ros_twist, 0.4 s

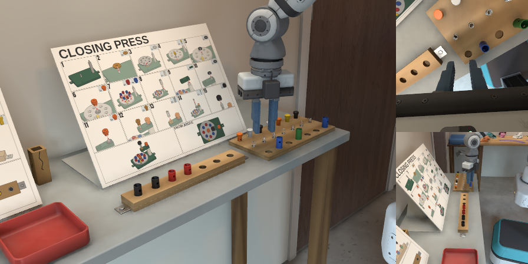R 451 247 68, 1 1 -100, -29 -96 -1, 24. Camera -277 777 424, 83 -42 -38, -46 -89 -3

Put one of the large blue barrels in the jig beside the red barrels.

twist: {linear: {x: 0.008, y: -0.101, z: -0.030}, angular: {x: 0.00, y: -0.01, z: -0.45}}
gripper: {position: 0.024}
